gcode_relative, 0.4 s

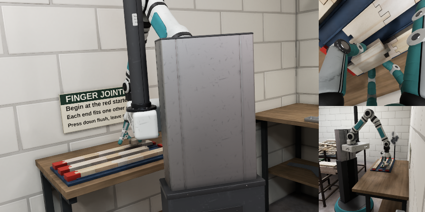R 489 167 69, 0 0 -100, 91 41 1, 48, tips 0 -31 147, 105 -34 136, 19 26 146, -19 26 147, -100 -33 139. Base. Camera -933 277 439, 97 -16 -15, -17 -98 -7

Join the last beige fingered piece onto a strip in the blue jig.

G91 G1 X-15.2 Y-77.5 Z-4.7 A0.4 B-0.1 C-0.3 S32.5
